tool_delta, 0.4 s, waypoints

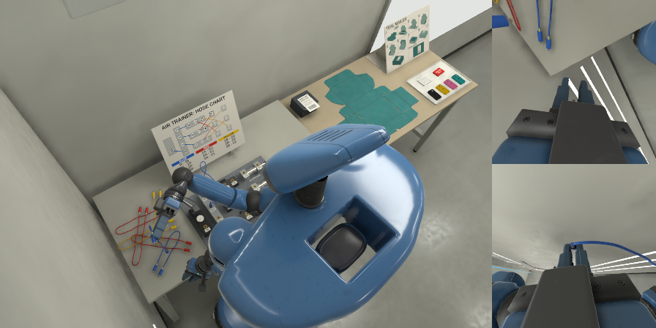R -253 1117 421, -30 4 -95, -43 89 17, 11. L -185 1495 381, -51 85 -13, 85 47 -22, 22. Base. Camera 1586, 3 85 53, 100 -4 0

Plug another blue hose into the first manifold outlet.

R489532509496499502489 L500500500 B500500500
